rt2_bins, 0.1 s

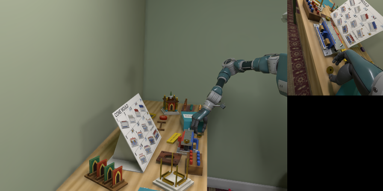R 474 -185 42, 0 1 -100, 90 43 0, 39, tips 15 20 124, 24 73 125, 7 73 125, -10 41 66, -21 39 60. Base. Camera 878 1297 617, -4 -97 -24, -100 3 3

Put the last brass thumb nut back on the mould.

0 128 128 126 128 128 128 153 128 128 128 128 128 128 128 128 128 128 128 128 128 128 128 128 128 128
